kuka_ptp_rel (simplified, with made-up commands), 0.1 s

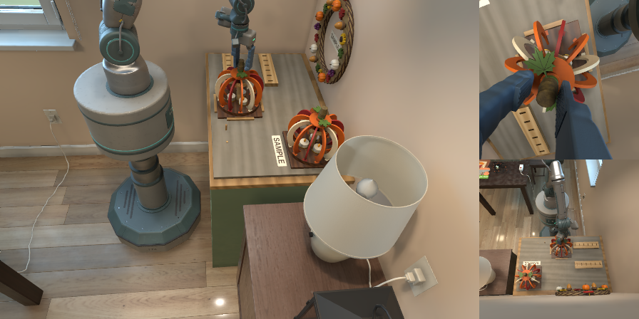R joints -12 17 125 0 37 -45, 444 87 1034, 1 0 -100, -84 54 -1, 37. Torso joints 254. Base. Camera 321 -987 1755, 10 63 -77, 99 -8 6

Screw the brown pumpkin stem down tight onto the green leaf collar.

PTP_REL {A1 0.49, A2 -0.14, A3 0.24, A4 0.25, A5 -0.26, A6 -12.50}
